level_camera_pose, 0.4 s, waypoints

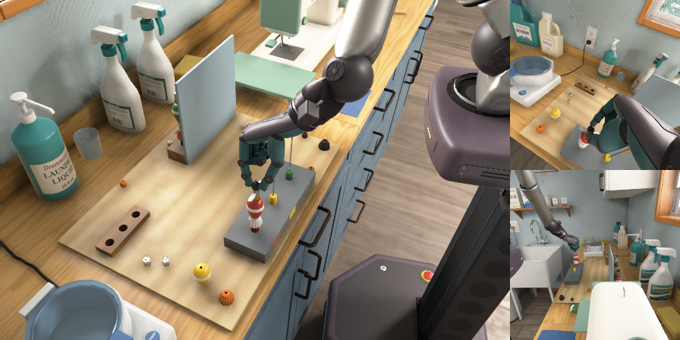R 4 556 543, -13 94 -32, -93 0 38, 3, tips 15 32 124, 16 58 126, 6 44 66, -10 42 59, -22 41 54. Base. Camera 1608, 0 70 72, 100 0 0
R501639386487594468407500538003t500500500i500500500m500500500r500500500l500500500 B500500500

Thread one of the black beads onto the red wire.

R498635382484593468411500545013t500493500i499508499m500500501r500500501l501499501
